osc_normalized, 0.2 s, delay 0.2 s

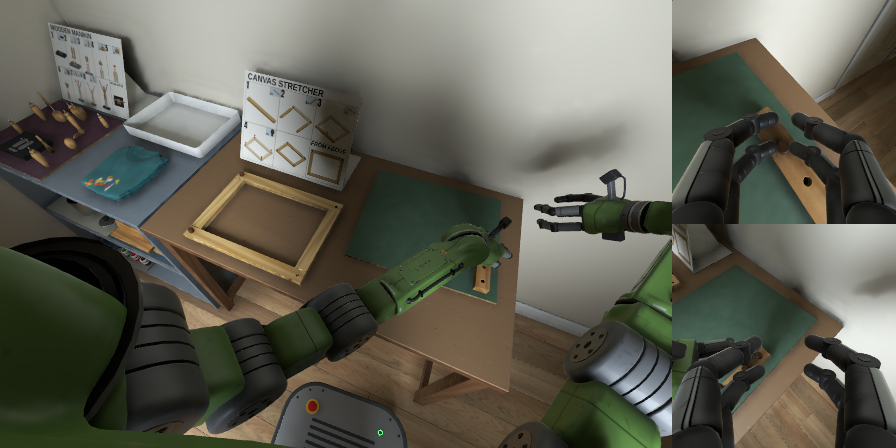R 667 -342 195, 54 46 -71, 65 -76 0, 46, tips 18 -31 147, 18 31 146, -18 31 146, -18 -31 146. L 623 -262 58, 57 -49 -66, -65 -76 0, 13, tips 18 15 145, 18 -14 145, -18 -15 145, -18 14 145. Base. Head 18 54. Camera 104 20 726, 56 18 -81, 31 -95 0

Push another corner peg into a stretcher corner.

[0.000, 0.000, 0.000, 0.000, 0.000, 0.000, 0.28, 0.000, 0.000, 0.000, 0.000, 0.000, 0.000, 0.000, 0.000, 0.000, 0.000, 0.000, 0.000, -0.002, -0.002, -0.002, 0.000, 0.000, 0.000, 0.65, 0.000, 0.000, 0.000, 0.000, 0.000, 0.000, 0.000, 0.000, 0.000, 0.000, 0.000, 0.000, 0.000, 0.000, 0.000, 0.000, 0.000]
